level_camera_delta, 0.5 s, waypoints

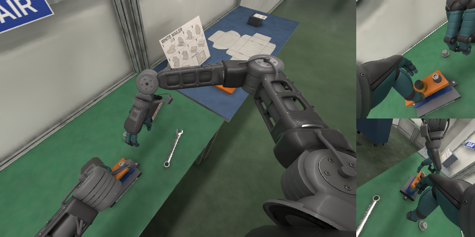R -142 534 273, 0 100 0, -55 0 -83, 64, tips 15 7 124, 23 86 126, 6 87 125, -10 41 66. L -255 559 135, -2 100 1, 79 3 -61, 62, tips 15 -9 124, 24 -85 126, 6 -85 125, -10 -40 66. Base. Camera 701, 0 83 55, 100 0 0

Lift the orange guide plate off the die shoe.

R500500500500500500501t500499500m500500500r500500500 L500543500500500500498t500499500i500501500m500501500r500500500 B500500500
